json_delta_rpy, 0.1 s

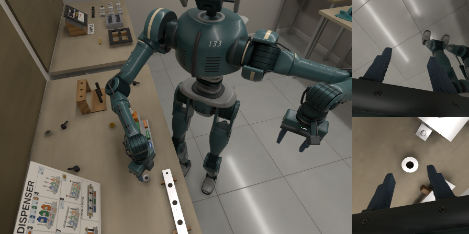R 497 -40 885, -1 -1 -100, -100 0 1, 54. L 258 410 1108, 0 -1 -100, 0 -100 1, 60. Base. Camera 784 287 1687, -57 -34 -74, -50 87 -2

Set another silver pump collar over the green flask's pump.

{"right": {"position": {"x": -0.2, "y": 0.2, "z": -1.1}}}
